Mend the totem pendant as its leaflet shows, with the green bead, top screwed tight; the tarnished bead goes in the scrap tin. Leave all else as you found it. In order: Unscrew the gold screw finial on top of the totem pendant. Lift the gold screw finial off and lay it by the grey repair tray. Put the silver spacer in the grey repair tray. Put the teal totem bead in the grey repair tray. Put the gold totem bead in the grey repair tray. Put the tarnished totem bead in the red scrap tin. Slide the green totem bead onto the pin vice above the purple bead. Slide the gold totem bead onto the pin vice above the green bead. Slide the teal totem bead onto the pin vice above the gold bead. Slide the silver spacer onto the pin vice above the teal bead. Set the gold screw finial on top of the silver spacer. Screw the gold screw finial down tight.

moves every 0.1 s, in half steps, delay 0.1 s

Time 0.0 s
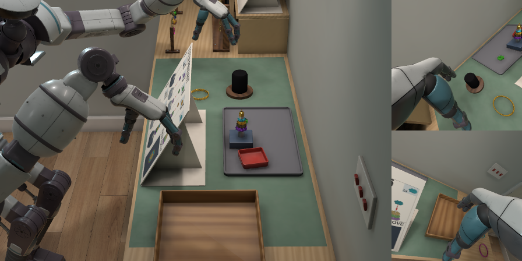C534 R473721572501600500597499474119t521486652i530630654m506630655e367734529 L517737754499600499404500527119t522514652i530370654m506370654e432751829

hold
Li499500500m500502500
Li497500500m500524498
Li495500500m500553482
Li493500499m502566454
Lm503548449
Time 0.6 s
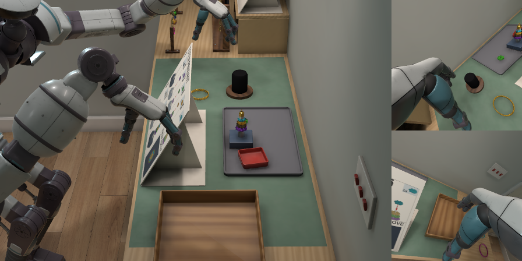C534 R473721572501600500597499474119t521486652i530630654m506630655e367734529 L517738754499600499404499527096t522514652i525372654m506424635e432751829

Lm502521463
hold
Lm500502492
Lm500501494
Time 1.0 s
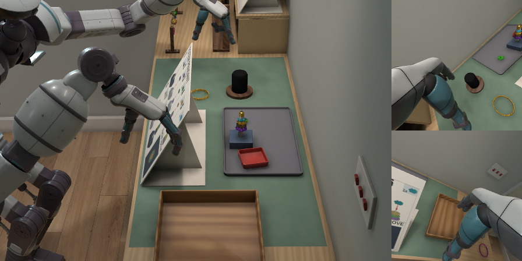C534 R473721572501600500597499474119t521486652i530630654m506630655e367734529 L517738754499600499404499527084t522514652i522374654m508445598e432751829

R500496500 L500496500
R498486501e496480499 L500486500e501490498
R498472501e491464498 L498472501e499478496
R498458501e489450499 L498458501e499466496
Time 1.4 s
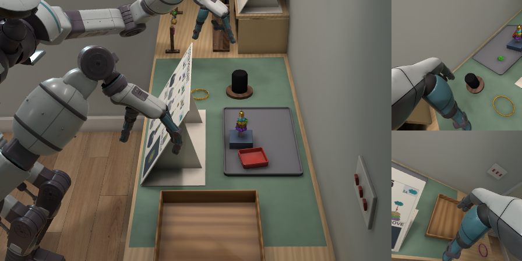C534 R473718572501600500597499474119t521486652i530630654m506630655e367730529 L518735754499600499404499527083t522514652i522374654m508446593e432749829

R498450501e494448502 L498448501499500498500e502460493
R500444500499500498500e496446501 L500444500e504458493
R500450500e496452501 L500450500e504460493
R500460500e496458501 L500460500e502464493
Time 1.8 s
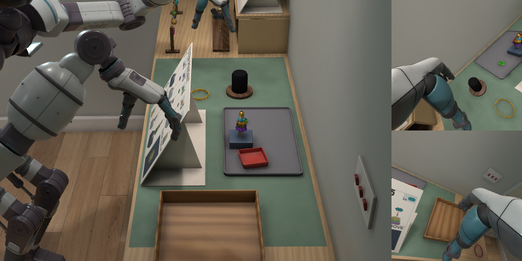C534 R473707572502600500597498474119t521486652i530630654m506630655e366719529 L517724754500600499404500527083t522514652i522374654m508446593e432741828

R500464500e494460502 L500464500e499464496
R500460500e494456502 L500460500e499462496
R500456500e496454501 L500456500e501460496
R500458500e497456503 L500458500e501460496
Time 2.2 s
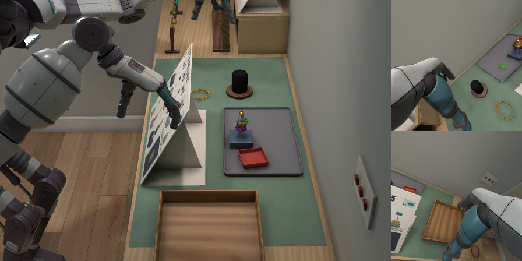C534 R473700572502600500597498474119t521486652i530630654m506630655e365713529 L517717754500600499404500527083t522514652i522374654m508446593e432735827

R500458500e497456503 L500458500e499460496
R500456500e494454502 L500456500e497458497
R500454500e494450502 L500454500e499456496
R500456500e494452502 L500458500e497458497
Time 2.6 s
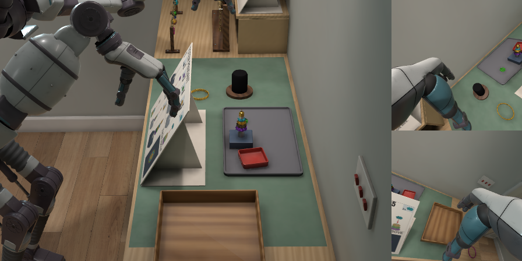C534 R473690572502600500597498474119t521486652i530630654m506630655e364701530 L517706754500600499404500527083t522514652i522374654m508446593e432725826

R500456500e494450502 L500456500e497456497
R500456500e492448502 L502454499e497454497
R500458500e490448503 L502456499e497456497
R502468499e488454502 L500468500e493462498
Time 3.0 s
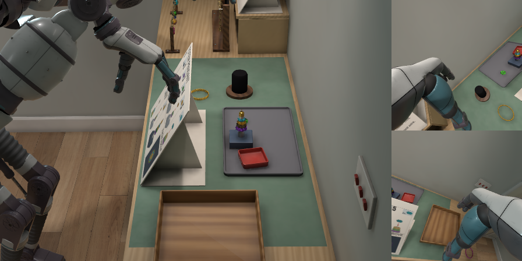C534 R473681572502600500597498474119t521486652i530630654m506630655e364693530 L517698754500600499404500527083t522514652i522374654m508446593e432718825

R502480499e488464502 L500480500e491472498
R502494499501500502500e492482500 L500494500501500502500
R500502500 L500502500
R502504499
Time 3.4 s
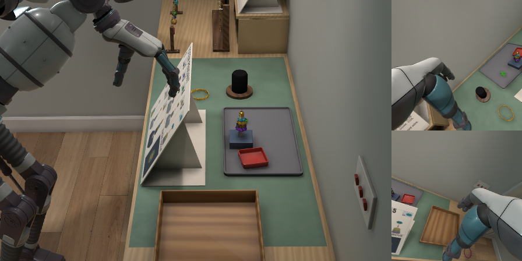C534 R473679572501600500597500474119t521486652i530630654m506630655e362685531 L517695754499600499404499527083t522514652i522374654m508446593e430712825

L502498499
hold
hold
B503502492
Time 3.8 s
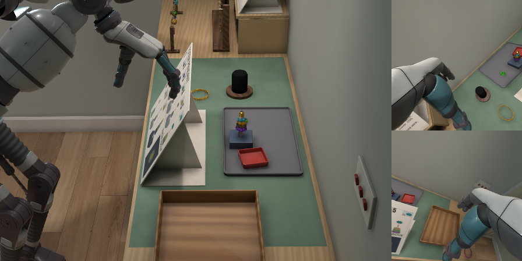C534 R473679572501600500597499474119t521486652i530630654m506630655e362685531 L517695754499600499404499527083t522514652i522374654m508446593e430712825

B509504477
B516508458
B522510444
B526512436
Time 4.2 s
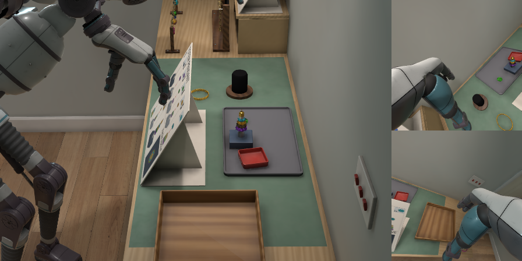C534 R465678558501600500593499464119t521486652i530630654m506630655e350685528 L528695735499600499407500536083t521514652i522374654m508446593e449712814

B526511435
B523510442
B517508456
B509505475
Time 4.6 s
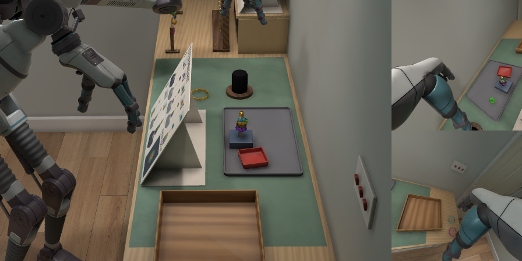C534 R451679536501600500586499449119t521486652i530630654m506630655e332685526 L542696700499600500414499551083t522514652i522374654m508446593e476712792

hold
hold
hold
hold
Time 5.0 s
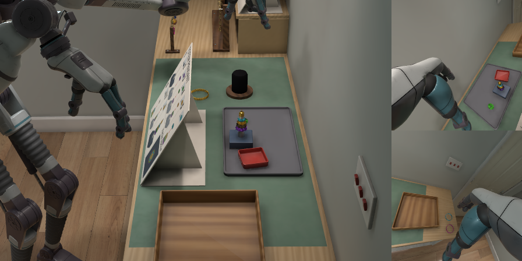C534 R449678535501600500586499448119t521486652i530630654m506630655e330685526 L542695698499600500415499552083t522514652i522374654m508446593e478712790

hold
hold
hold
hold
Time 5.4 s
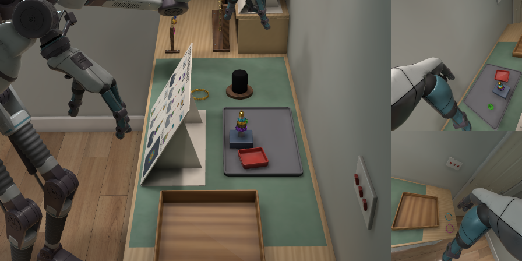C534 R449679535501600500585499448119t521486652i530630654m506630655e330685526 L542695697499600500415499552083t522514652i522374654m508446593e478712790

hold
R500500500 Le498480518
Le494458535
Le492446543
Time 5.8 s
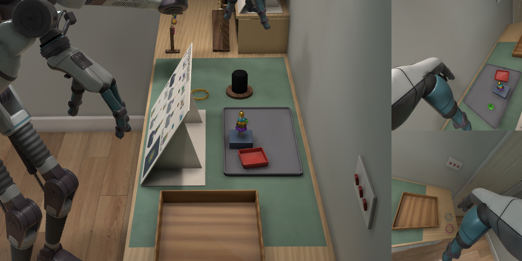C534 R449679535501600500585499448119t521486652i530630654m506630655e331685526 L542695697499600500415499552083t522514652i522374654m508446593e478708793

Le491448541
Le491450537
L500500500e490452535
Le488452534
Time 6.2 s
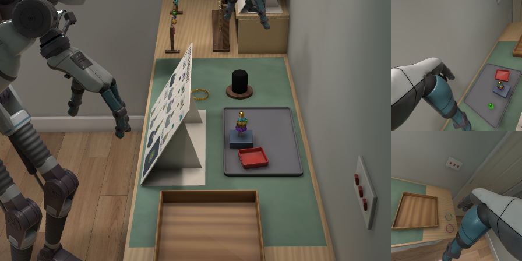C534 R449678535501600500585499448119t521486652i530630654m506630655e331686526 L542695697499600500415499552083t522514652i522374654m508446593e477700799

Le490456528
L500498500e490456525
Le491460520
Le492462517
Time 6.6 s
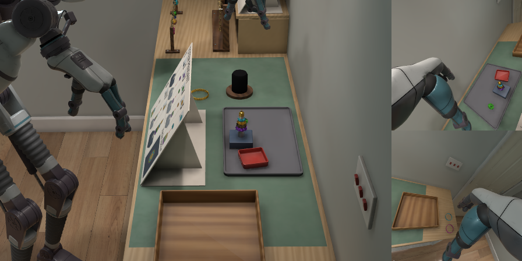C534 R449679535501600500585499448119t521486652i530630654m506630655e331686526 L542695697499600500415499552083t522514652i522374654m508446593e474689805

Le490464518
Le490464518
L500500500e491466515
Le493468512
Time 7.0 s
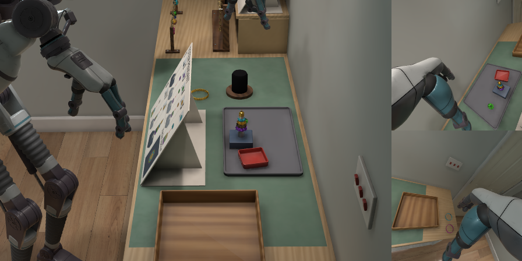C534 R449679535501600500585499448119t521486652i530630654m506630655e330685526 L542695697499600500415499552083t522514652i522374654m508446593e473683807

Le492468513
R500502500 Le494470509
L500498500e494474509
Le492472510
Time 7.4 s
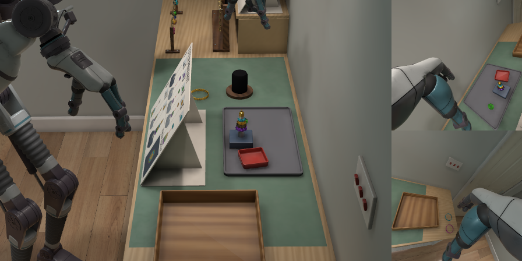C534 R449679535501600500585499448119t521486652i530630654m506630655e331686526 L542695697499600500415499552083t522514652i522374654m508446593e471676810

Le492472510
Le494474506
Le496478505
Le494476506
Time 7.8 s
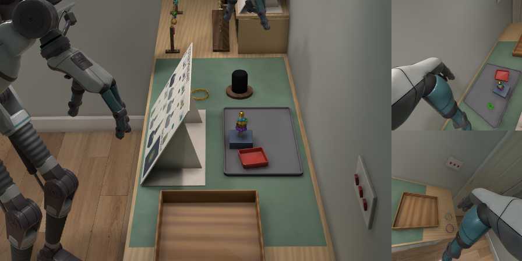C534 R449679535501600500585499448119t521486652i530630654m506630655e331686526 L542695697499600500415499552083t522514652i522374654m508446593e470670811

L500500500e494474506
Re497496499 Le492474505
Le493476504
Le494476502
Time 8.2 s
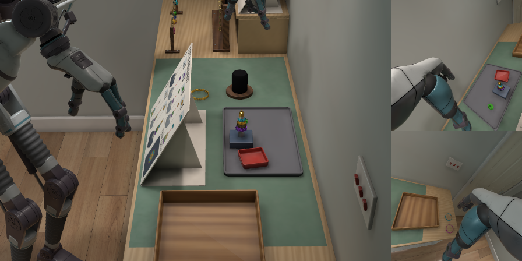C534 R449679535501600500585500448119t521486652i530630654m506630655e330685526 L542696698499600500415499552083t522514652i522374654m508446593e469665812

L501496497498500501500e492472505
Le494472502
Le494474502
Le494476502
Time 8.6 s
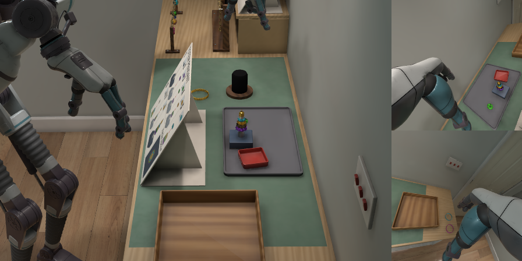C534 R449678535501600500585499448119t521486652i530630654m506630655e330685526 L542695697499600500415499552083t522514652i522374654m508446593e468659813

Le492472503
Le492472503
Le493470500
Le493472500
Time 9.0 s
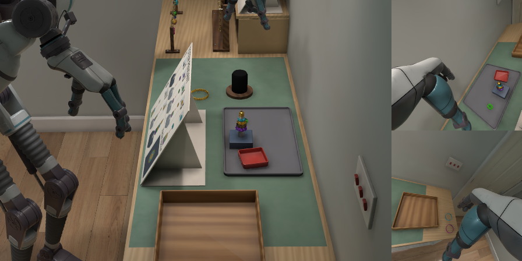C534 R449678535501600500585499448119t521486652i530630654m506630655e330685526 L542695697499600500415499552083t522514652i522374654m508446593e466654813

L500500500e493474500
hold
hold
hold
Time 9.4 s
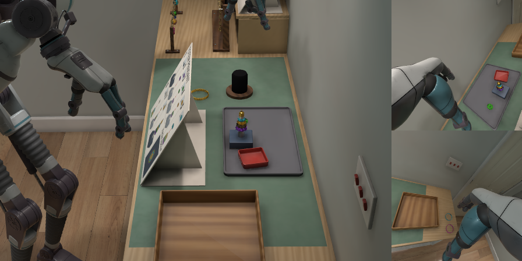C534 R449679535501600500585499448119t521486652i530630654m506630655e330685526 L542695697499600500415499552083t522514652i522374654m508446593e465651813

L500494496502504499500t500498501i500502501
L499486491501508497500t500495501i500506500
L499482477501514497500t500492501i500509500e513508487
L499484465500516500500t500489501i500510500e520512480
L500494452500518500500t500488501i500509500e525504469
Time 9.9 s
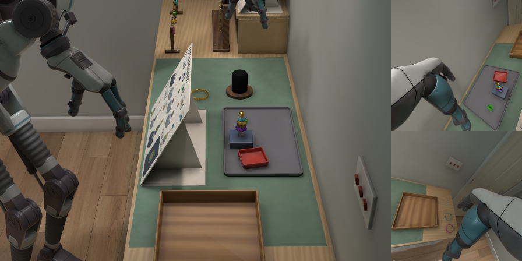C534 R449678535501600500585499448119t521486652i530630654m506630655e330685526 L542692694500600500419500558074t522508653i522383655m508446593e468651810

L501502442500518500500i500510500e524496468
L500514441500518500500t499495499i499511497e525492462
L497524444500518500500t500494499i500511491
L497530447500518500500t500492500i502510486
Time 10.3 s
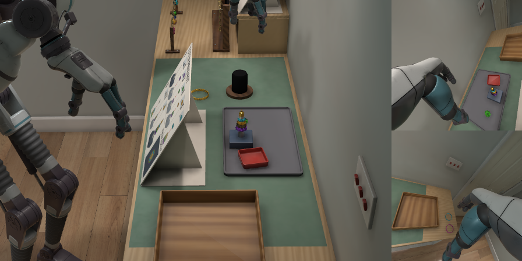C534 R449679535501600500585499448119t521486652i530630654m506630655e330685526 L542694683500600501426500568055t521497654i522397653m508446593e473650803

L497538452498518501500t500492498i503509484
L499540455497518499500t500490492i502509489
L501544457499518498500t502489485i502509495
L499546458500520500500t502489482i500503499
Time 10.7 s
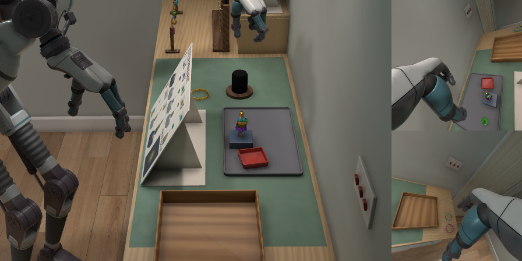C534 R449678535501600500585499448119t521486652i530630654m506630655e330685526 L542700674500600500435500576039t522487651i524409636m508446593e476651798

L498548461500520500500t502491487i501503500e518506472
L499550462497518499500t500491494i500502500e518510472
L498550463497518499500t500501502e518512472
L499554469500518500500t500496501i501508497m500500497e515514476
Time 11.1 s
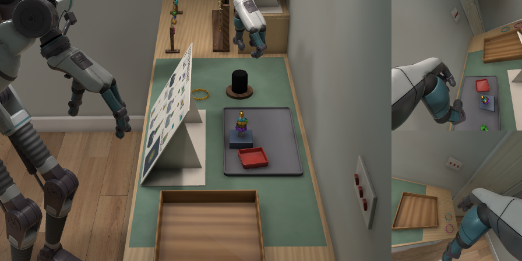C534 R449678535501600500585499448119t521486652i530630654m506630655e330685526 L542710666500600501446500584023t524473634i525414635m508446593e480652792

L500552471500518500500t500503499i500501500m501500500
L500556474500518500500t501498498m500500501
L499556477498518501500t500497498
L500558481498518501500t501491497i501506498m500500498
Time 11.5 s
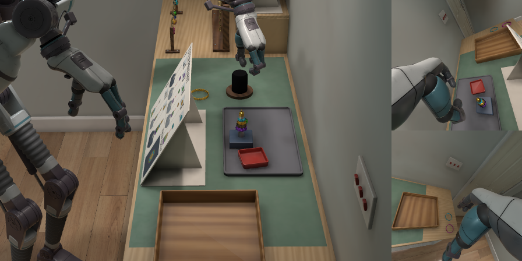C534 R449679535501600500585499448119t521486652i530630654m506630655e330685526 L541721659500600501457499590021t524473634i526417635m509446592e484656787

L500560486497518499500t500499499i500499500m500500501
L500556488499518498500t500499500i500499500m500500501e511524484
L499550491500518500500i499496501e509522485
L498542494500518500500t500500501e507518488
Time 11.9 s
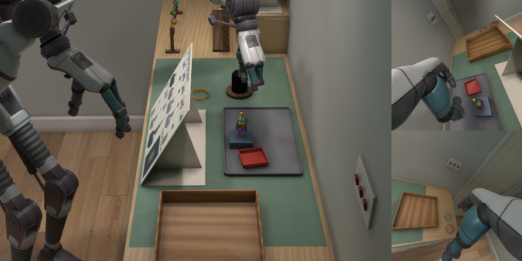C534 R449679535501600500585499448119t521486652i530630654m506630655e330685526 L541733656500600500469500595017t524468632i526417634m508446593e486662783

L501536497500516500500
L500528500500514500500
L500518500500510500500
L500510500500506500500
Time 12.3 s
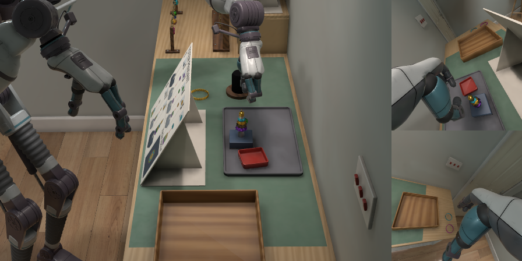C534 R449679535501600500585499448119t521486652i530630654m506630655e330685526 L541741655500600500482500598017t524468633i525416635m508446593e488666780

hold
hold
hold
L497506499498514501500t500497500i500503500
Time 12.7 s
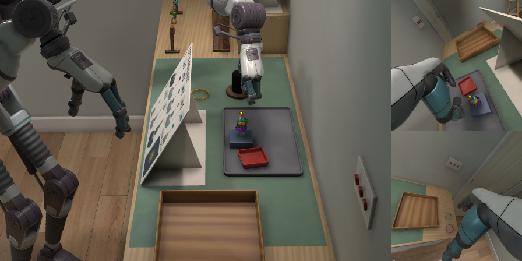C534 R449678535501600500585499448119t521486652i530630654m506630655e330685526 L541742655500600500483500599017t524468633i525416635m508446593e488667780

L494510499498530501500t500495500i501504501
L494518499500550500500t500499500i500500501
L492520495503568501500t500495498i501504498m500500498e517534453
L490524495501584502500t499500500i500502500m500500499e524532430
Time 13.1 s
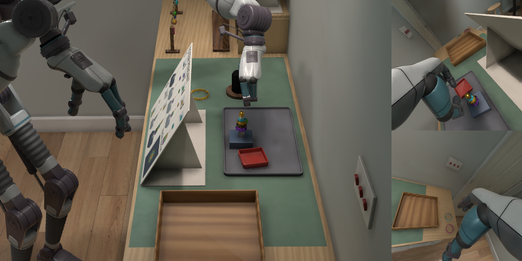C534 R449678535501600500585499448119t521486652i530630654m506630655e330685526 L540745655501600500516500599013t524465633i526418635m508446593e490673775

L487522494501594502500t500500499i500503499
L487522494501604502500t500503501i500499501m500500501
L485522495503614501500t500501500i500500501e524524375
L485522495503620501500t501495498i501506498m500500499e518512367
